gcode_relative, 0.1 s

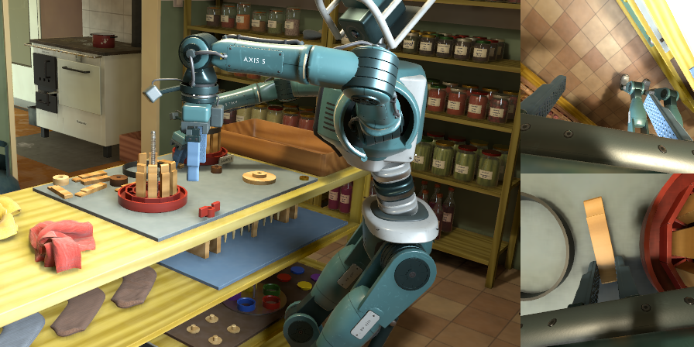R 573 -489 827, 31 -16 -94, -45 -89 0, 23. L 410 430 1100, 0 0 -100, 0 -100 0, 110. Base. Camera 286 1582 1446, 0 -96 -29, -100 -2 6

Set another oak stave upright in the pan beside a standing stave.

T1 G91 G1 X0.1 Y-0.1 Z3.8 A0.0 B0.0 C0.0 S0.0
